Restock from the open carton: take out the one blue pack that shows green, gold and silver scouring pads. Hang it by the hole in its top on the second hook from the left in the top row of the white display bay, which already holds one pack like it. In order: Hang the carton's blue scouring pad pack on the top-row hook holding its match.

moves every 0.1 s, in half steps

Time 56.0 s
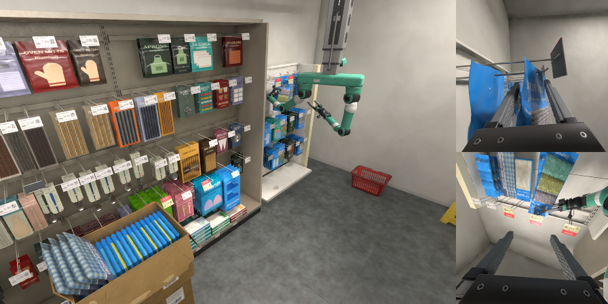C526 R713655853462464585408500460080e759698747 L657624932570456557563500422059e644670849

L489510491
L483518483
L472528474
L460540463
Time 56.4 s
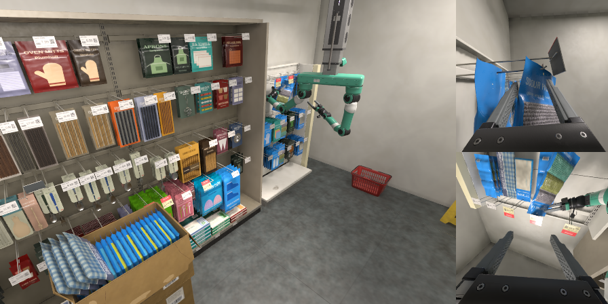C526 R713655853462464585408500460080e759698747 L654627929570456557563500422060e643671847

L449552454
L441558448
L440562446
L443560446
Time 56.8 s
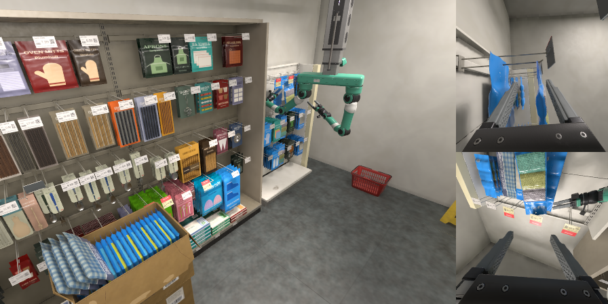C526 R713655853462464585408500460080e759698747 L645636921570456557563500423060e640674842

L448554452
L457542460
L467532471
L481520482
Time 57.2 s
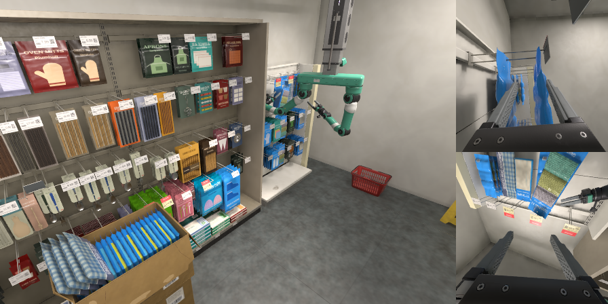C526 R713655853462464585408500460080e759698747 L638643915570456557563500423060e637675838

L489510491
L497504497
hold
hold
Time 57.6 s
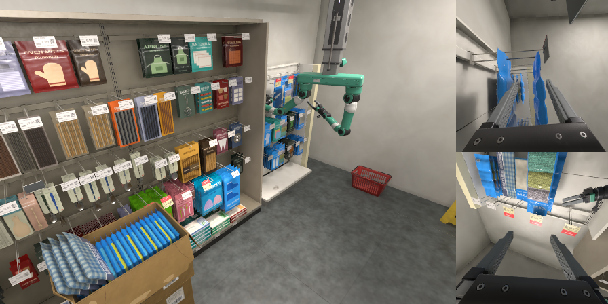C526 R713655853462464585408500460080e759698747 L637644914570456557563500422060e636675838

hold
hold
L502500499
L511498488
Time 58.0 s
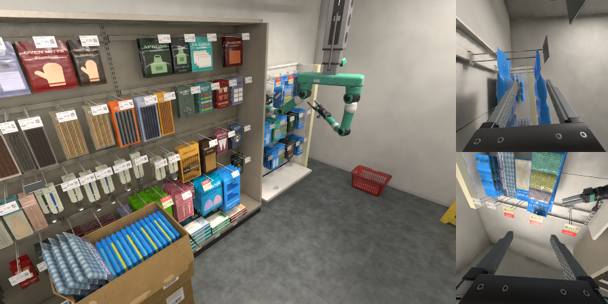C526 R713655853462464585408500460080e759698747 L637644914570456557563500422060e636675838

L525500473
L540500455
L554500440
L565500428
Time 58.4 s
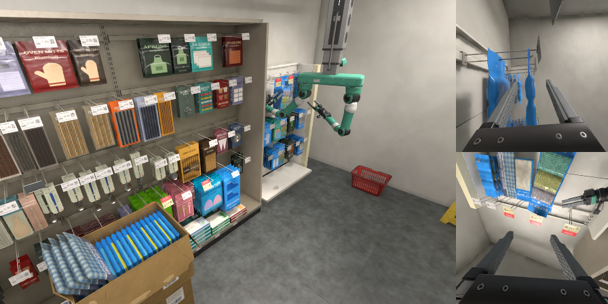C526 R713655853462464585408500460080e759698747 L644644907570457557563500423060e641681833

L572500419
L577500412
L579500411
L574500417
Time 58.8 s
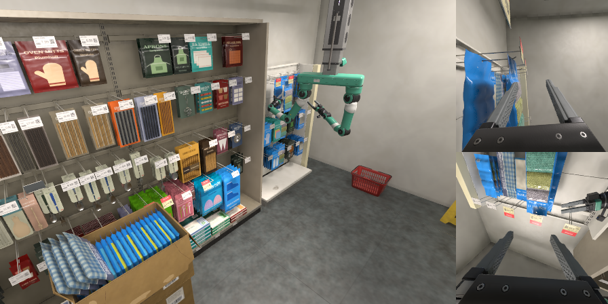C526 R713655853462464585408500460080e759698747 L656644894569457557564500423060e652691822

L566500427
L552498441
L540500455
L526500472
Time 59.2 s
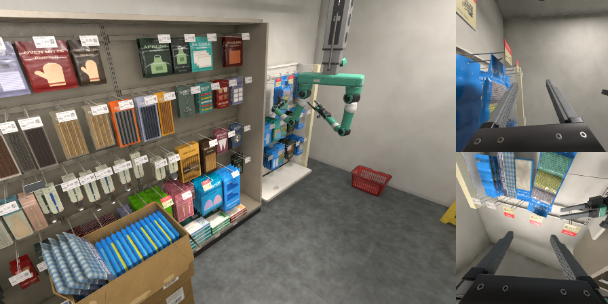C526 R713655853462464585408500460080e759698747 L664644885569457557564500423060e661695814

L514500485
hold
hold
hold
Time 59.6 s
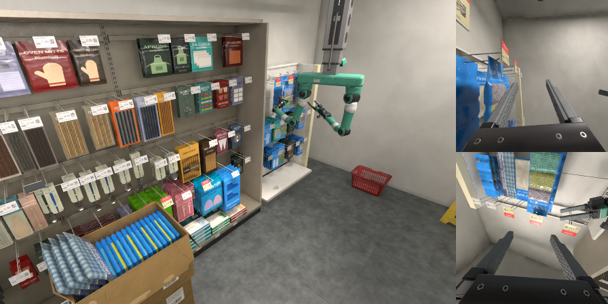C526 R713655853462464585408500460080e759698747 L665644884570456557563500422060e662696813

hold
hold
hold
hold
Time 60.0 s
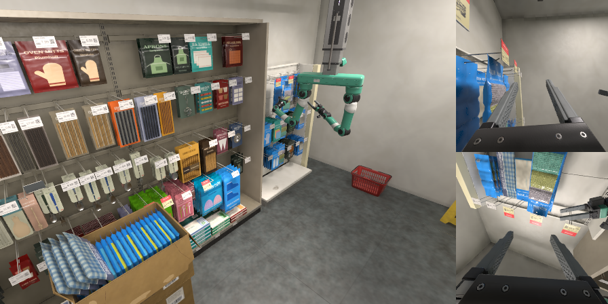C526 R713655853462464585408500460080e759698747 L665644884570456557563500422060e662696813

hold
hold
hold
hold
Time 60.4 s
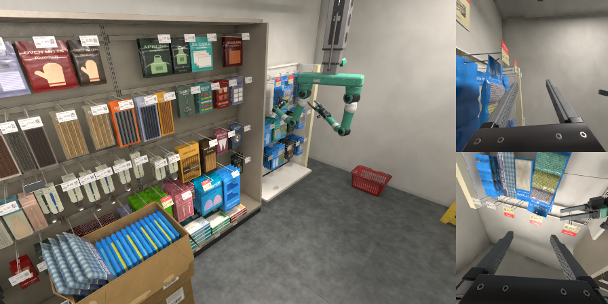C526 R713655853462464585408500460080e759698747 L665644884570456557563500422060e662696813

hold
hold
hold
hold
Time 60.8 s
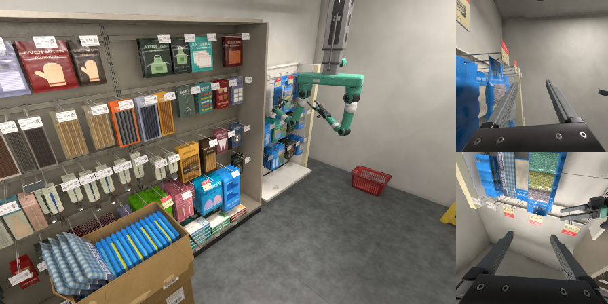C526 R713655853462464585408500460080e759698747 L665644884570456557563500422060e662696813

hold
hold
hold
hold
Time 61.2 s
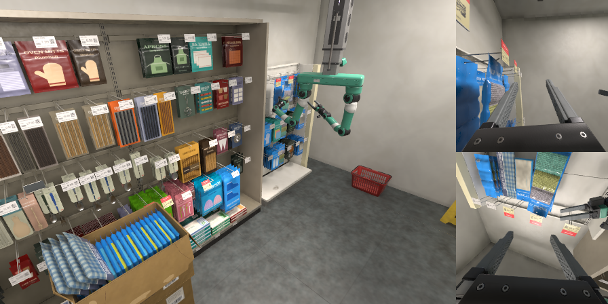C526 R713655853462464585408500460080e759698747 L665644884570456557563500422060e662696813

hold
hold
hold
hold
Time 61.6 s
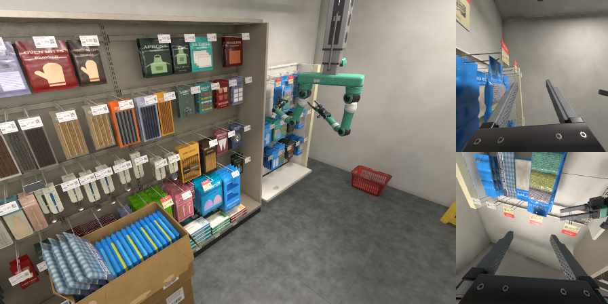C526 R713655853462464585408500460080e759698747 L665644884570456557563500422060e662696813

hold
hold
hold
hold
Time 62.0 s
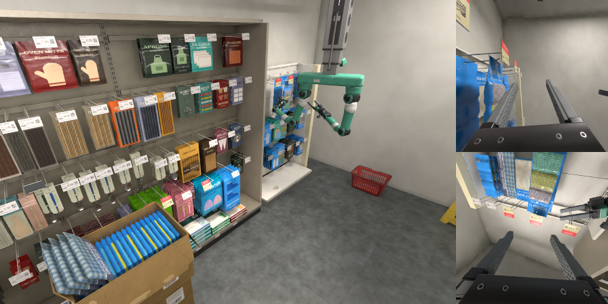C526 R713655853462464585408500460080e759698747 L665644884570456557563500422060e662696813

hold
hold
hold
hold
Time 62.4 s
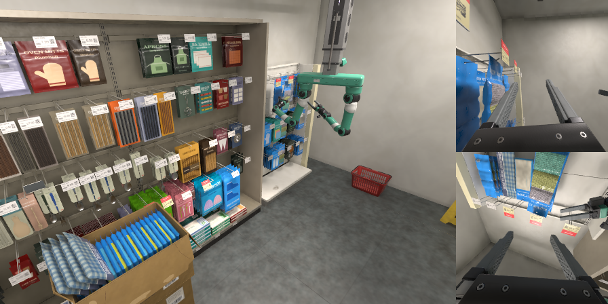C526 R713655853462464585408500460080e759698747 L665644884570456557563500422060e662696813

hold
hold
hold
hold
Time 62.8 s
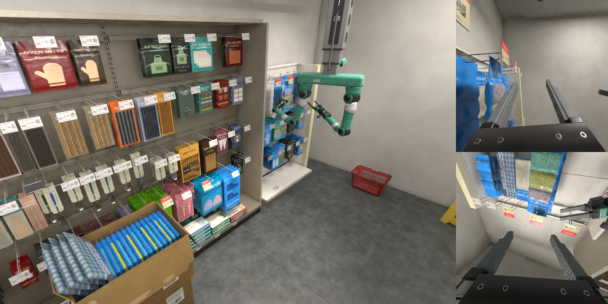C526 R713655853462464585408500460080e759698747 L665644884570456557563500422060e662696813

hold
hold
hold
hold
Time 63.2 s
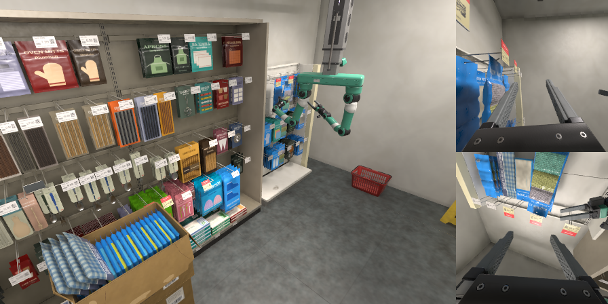C526 R713655853462464585408500460080e759698747 L665644884570456557563500422060e662696813

hold
hold
hold
hold
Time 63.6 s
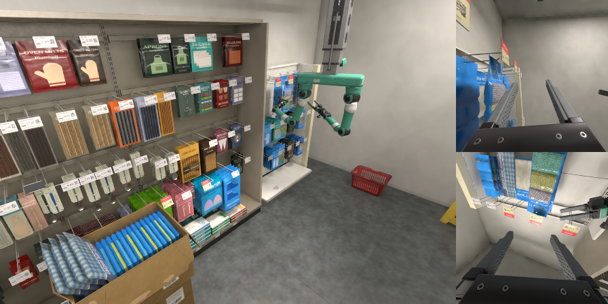C526 R713655853462464585408500460080e759698747 L665644884570456557563500422060e662696813

hold
hold
hold
hold
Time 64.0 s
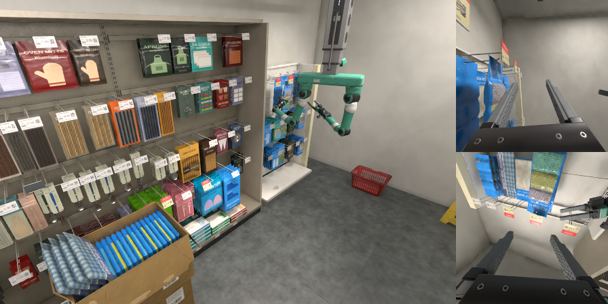C526 R713655853462464585408500460080e759698747 L665644884570456557563500422060e662696813

hold
hold
hold
hold
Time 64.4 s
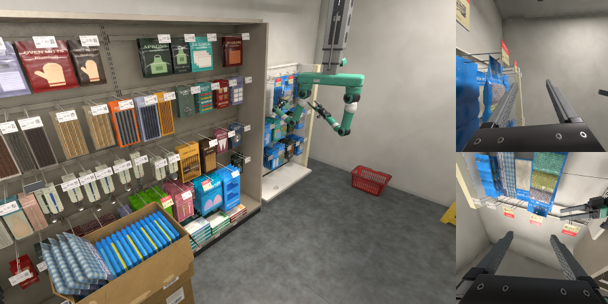C526 R713655853462464585408500460080e759698747 L665644884570456557563500422060e662696813

hold
hold
hold
hold
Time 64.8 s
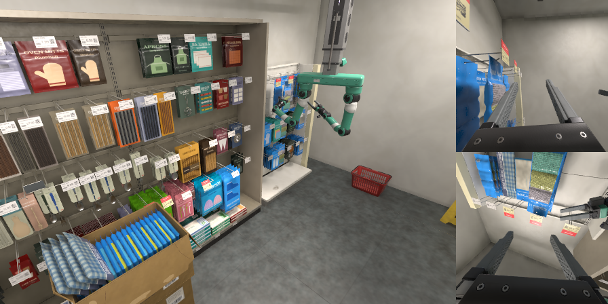C526 R713655853462464585408500460080e759698747 L665644884570456557563500422060e662696813

hold
hold
hold
hold
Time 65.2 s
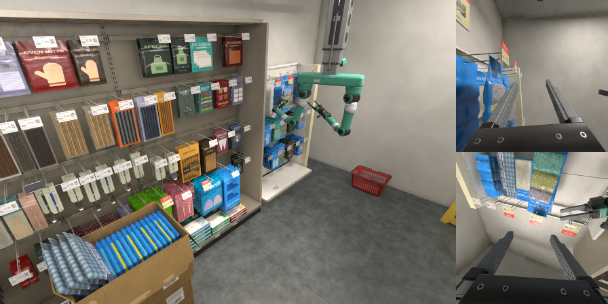C526 R713655853462464585408500460080e759698747 L665644884570456557563500422060e662696813

hold
hold
hold
hold
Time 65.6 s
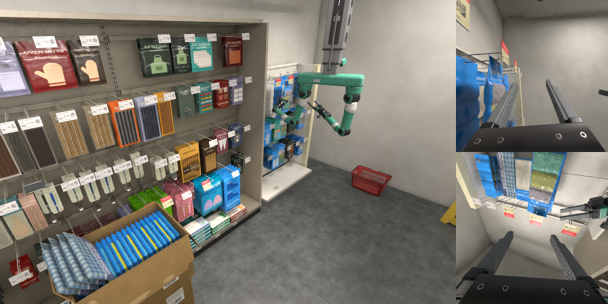C526 R713655853462464585408500460080e759698747 L665644884570456557563500422060e662696813

hold
hold
hold
hold
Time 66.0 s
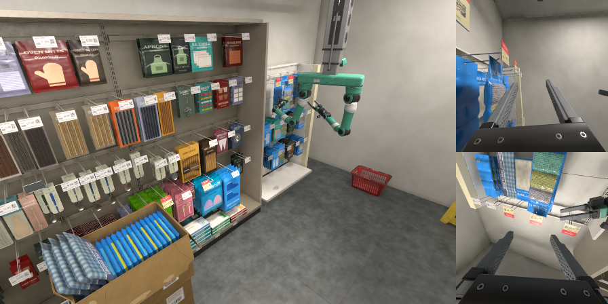C526 R713655853462464585408500460080e759698747 L665644884570456557563500422060e662696813

hold
hold
hold
hold
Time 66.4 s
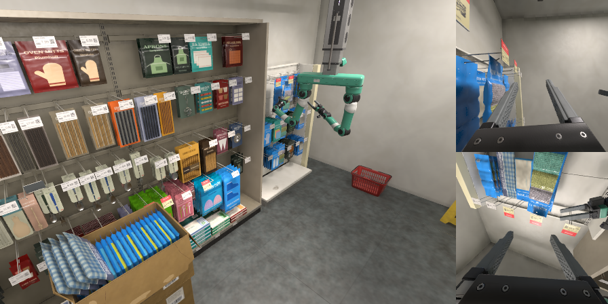C526 R713655853462464585408500460080e759698747 L665644884570456557563500422060e662696813

hold
hold
hold
hold
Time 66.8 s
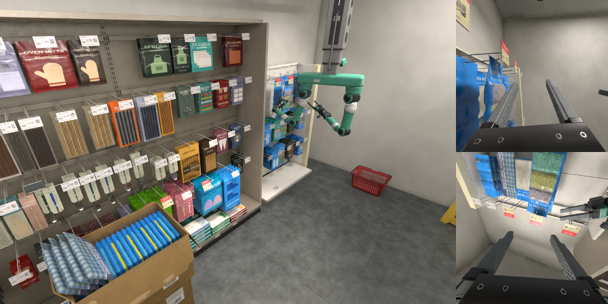C526 R713655853462464585408500460080e759698747 L665644884570456557563500422060e662696813

hold
hold
hold
hold
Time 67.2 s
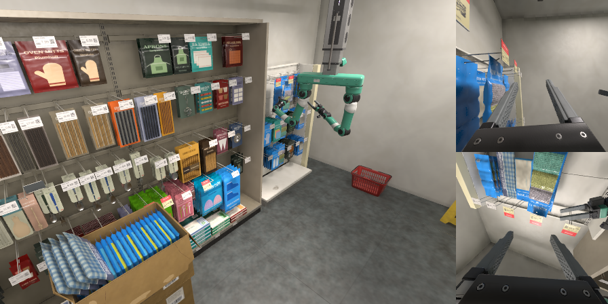C526 R713655853462464585408500460080e759698747 L665644884570456557563500422060e662696813

hold
hold
hold
L489496512498498501480
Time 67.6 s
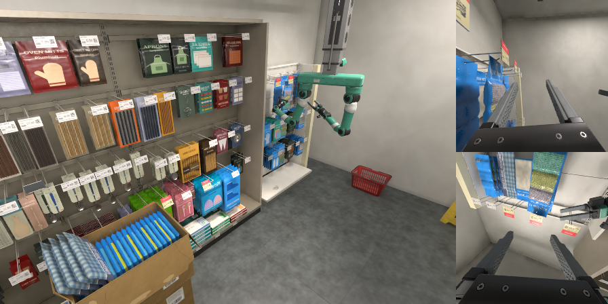C526 R713655853462464585408500460080e759698747 L665644884570456557563500422060e662696813

L477490528497496503500
L463484546494494505500
L454478556492494507500
L446474568492492509500
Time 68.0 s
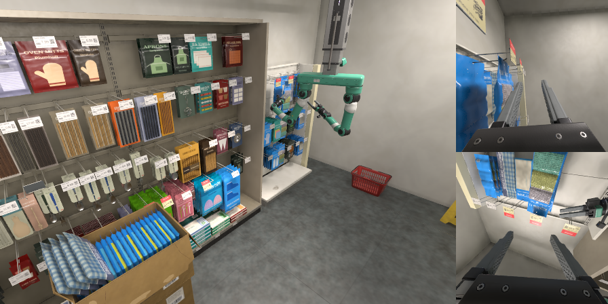C526 R713655853462464585408500460080e759698747 L660642890570460560565500424040e657694817

L438470578492490509500
L436468588491488511500
L441466594489488509500
L469462596491488508500
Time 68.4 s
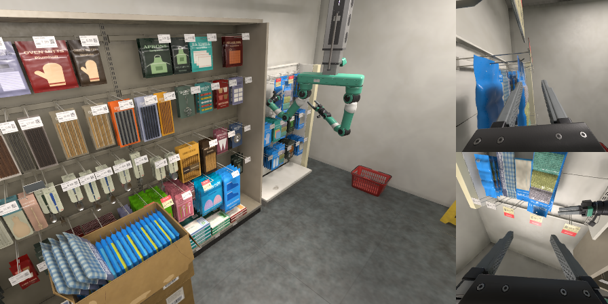C526 R713655853462464585408500460080e759698747 L650636904568467565569500428040e647687827

L505460597
L537462592497494503500
L559464584
L564468574
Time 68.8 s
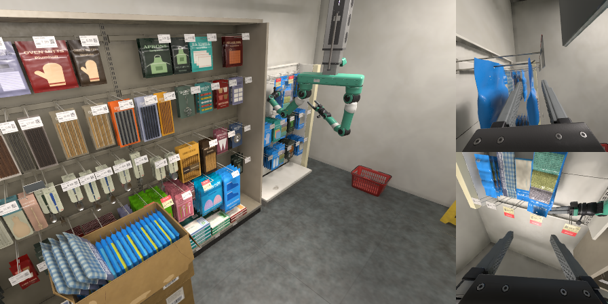C526 R713655853462464585408500460080e759698747 L655630918567469567571500429040e645681836

L562472562
L553476552
L545480543500498500484
L534486534
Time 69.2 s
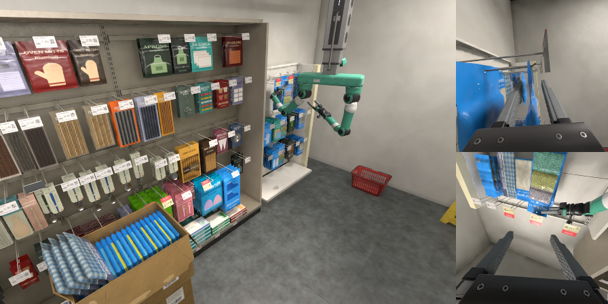C526 R713655853462464585408500460080e759698747 L663627927567469568571500430037e648679842

L527488525
hold
hold
hold
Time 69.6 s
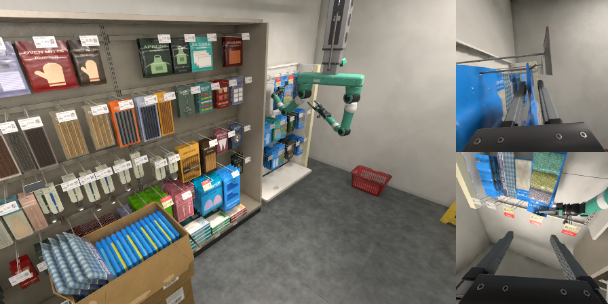C526 R713655853462464585408500460080e759698747 L666625929566469568572500430024e649678844

L500500500500500500476
hold
hold
hold
